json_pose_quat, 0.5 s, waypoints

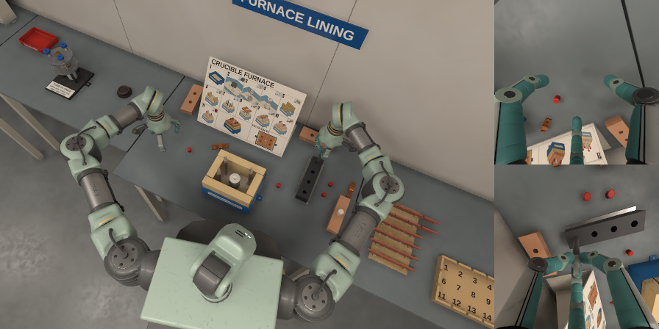R 616 -280 924, -1 0 -100, -50 87 1, 8, tips 0 -13 146, 10 6 147, -10 6 147. L 564 357 881, 1 0 -100, 25 97 0, 94, tips 0 55 147, 48 -28 147, -48 -27 147. Base. Camera -28 -37 1953, 45 3 -89, 19 -98 6
{"right": {"position": [0.616, -0.280, 0.924], "rotation": [0.003, 0.259, -0.966, -0.002], "gripper": 0.008, "thumb": [0.000, -0.013, 0.146], "index": [0.010, 0.006, 0.147], "middle": [-0.010, 0.006, 0.147]}, "left": {"position": [0.564, 0.357, 0.881], "rotation": [0.003, 0.126, 0.992, 0.000], "gripper": 0.094, "thumb": [0.000, 0.055, 0.147], "index": [0.048, -0.028, 0.147], "middle": [-0.048, -0.027, 0.147]}, "base": [0.000, 0.000, 0.000]}

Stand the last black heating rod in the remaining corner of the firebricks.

{"right": {"position": [0.617, -0.280, 0.938], "gripper": 0.023, "thumb": [0.000, 0.013, 0.130], "index": [-0.020, -0.012, 0.120], "middle": [0.020, -0.012, 0.121]}, "left": {"gripper": 0.095, "index": [0.048, -0.028, 0.146]}}
